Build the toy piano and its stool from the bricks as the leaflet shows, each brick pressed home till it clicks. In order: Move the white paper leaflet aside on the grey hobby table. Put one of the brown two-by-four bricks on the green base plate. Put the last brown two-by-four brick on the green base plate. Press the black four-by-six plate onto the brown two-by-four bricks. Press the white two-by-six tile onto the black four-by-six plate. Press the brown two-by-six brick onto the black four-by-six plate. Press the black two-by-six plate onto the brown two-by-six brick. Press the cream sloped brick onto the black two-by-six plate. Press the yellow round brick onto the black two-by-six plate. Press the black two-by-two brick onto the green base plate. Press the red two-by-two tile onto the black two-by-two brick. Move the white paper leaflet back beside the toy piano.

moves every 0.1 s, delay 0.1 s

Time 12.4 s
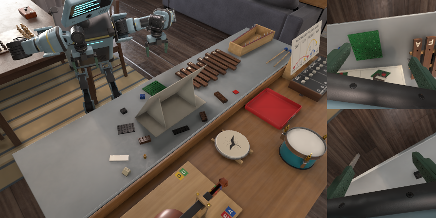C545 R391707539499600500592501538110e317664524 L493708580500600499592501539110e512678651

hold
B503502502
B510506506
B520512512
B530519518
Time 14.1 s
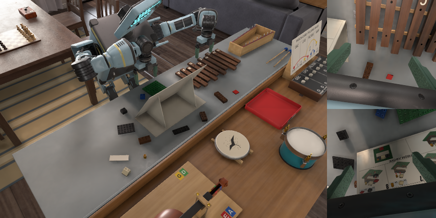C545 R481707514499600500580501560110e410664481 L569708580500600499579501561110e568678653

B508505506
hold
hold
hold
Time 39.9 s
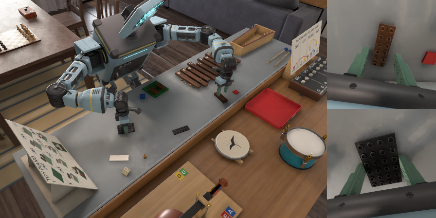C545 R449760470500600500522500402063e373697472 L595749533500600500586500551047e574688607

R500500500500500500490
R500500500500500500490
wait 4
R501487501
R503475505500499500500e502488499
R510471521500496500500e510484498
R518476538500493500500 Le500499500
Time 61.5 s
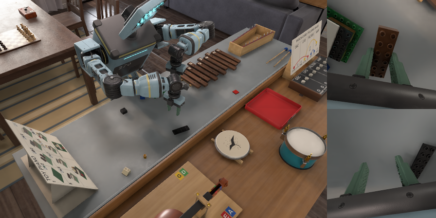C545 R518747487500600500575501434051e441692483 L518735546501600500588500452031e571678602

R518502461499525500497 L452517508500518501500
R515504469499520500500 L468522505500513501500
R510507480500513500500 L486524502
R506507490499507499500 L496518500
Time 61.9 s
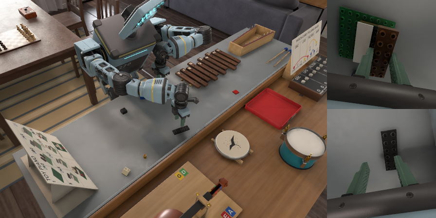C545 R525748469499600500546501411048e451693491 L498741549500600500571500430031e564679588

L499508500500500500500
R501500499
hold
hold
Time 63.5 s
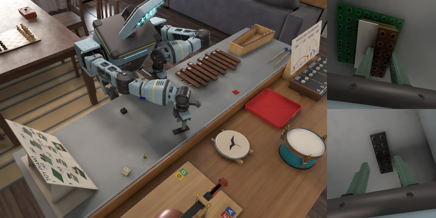C545 R527749467500600499540499409048e454694493 L495748549501600500571499429031e563683584

hold
L499505500
L499502500501500500510
L499501500501500500508
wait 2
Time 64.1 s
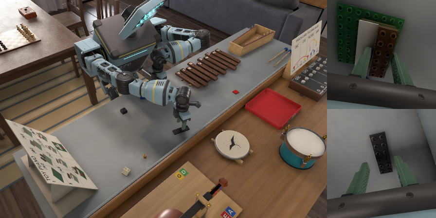C545 R527750467500600499540499408048e454694493 L495748549501600500571500429039e562683583

L501498501500500501504
L500490500
L500482500
L501486500
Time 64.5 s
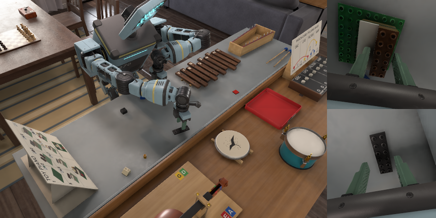C545 R527749467500600499540499408048e454694493 L495747549500600500571500429043e563682584

hold
L501499499
L500500499500500499470
L500500500
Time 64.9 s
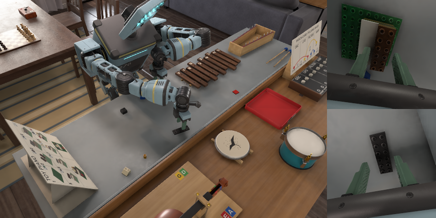C545 R527749467500600499540499408048e454694493 L495743549500600500571501429043e563680585

hold
hold
L500501500
L500507500
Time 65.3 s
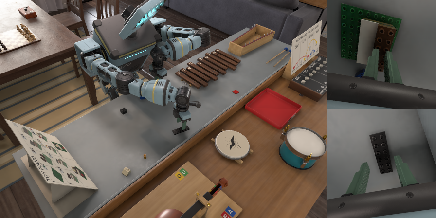C545 R527749467500600499540499408048e454694493 L495743549501600500571500429013e562680585

L500513500
L500515500
L500519500
L500519500
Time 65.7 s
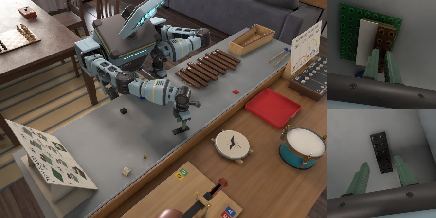C545 R527749467500600499540499408048e454694493 L495745549501600500571499429013e563681584

L500518500
hold
hold
R501514497501500500500
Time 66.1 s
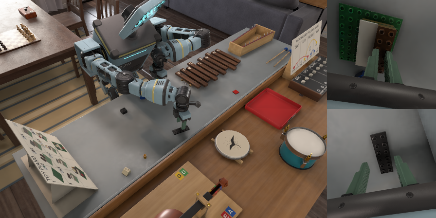C545 R526749467500600499540499408048e454694493 L495745549500600500571500429012e563682585

R501526496
R501527497501500501500
R501519498501501500460 L500517500
R501510499500500500460 L500510500e499501498
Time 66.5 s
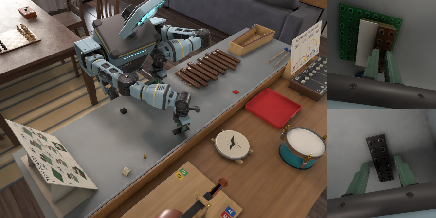C545 R527758466499600500540501408048e455699494 L495745549500600500571500429012e563682585

R500504498500500500460 L501503500e500497500
R501501499500500500469 L501501500
hold
L500501500
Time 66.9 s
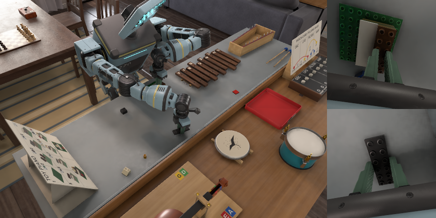C545 R527760466500600500540501408031e456700495 L495745549500600500571500429012e563681585

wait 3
R498489506500499500500 L507491500500501500500
R496479513500498500500 L516483500500501500505
R491480523500497500500 L527486500501501499500
R487489533500496500500 L536495500502502498500
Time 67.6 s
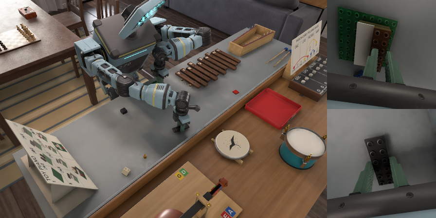C545 R526755468500600500541500409031e453697492 L499742549500600500570500429017e564679588

R485493538500495500500 L542500500502502498504
R483493546501494500500 L550500499501502498500e515501534
R479491555501493501500 L559500499502502497504
R477491560500493501500e487491492 L564500500502503496500
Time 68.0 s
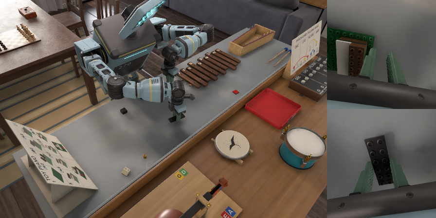C545 R520751485500600500548500412031e443694484 L517741549503600502568500427021e571680600

R477491561500493500500e493490496 L565500500502503496503
R477491560501492500500e497490499 L564500499502503497500
R477491561501492501500e502493502 L565499499502503497504
R478491561500492501500e507494505 L565500499502503496500
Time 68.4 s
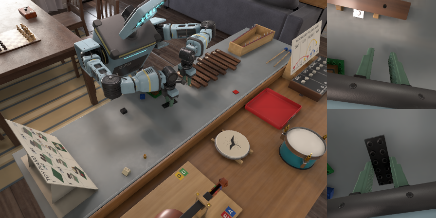C545 R510747511500600500557500418031e439690481 L544741549508600505565499424028e575682614

R478491561500492501500e513494509 L566500499503503496504
R478491560501493500500e515493511 L565500499503503496500
R479493555501494500500e517494513 L564499499502503497504
R485498541500495500500e516496513 L565499498502503497500
